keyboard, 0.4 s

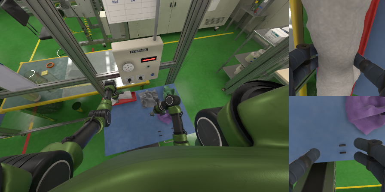R 107 776 242, 1 100 0, 97 -1 23, 50, tips 0 -34 146, 12 33 146, -12 33 147. L -281 916 468, -8 95 30, 24 31 -92, 37, tips 0 27 144, 12 -27 146, -12 -27 146. Base. Camera 1823, 0 88 47, 100 0 0

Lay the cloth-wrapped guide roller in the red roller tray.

L> a2 w10 x15
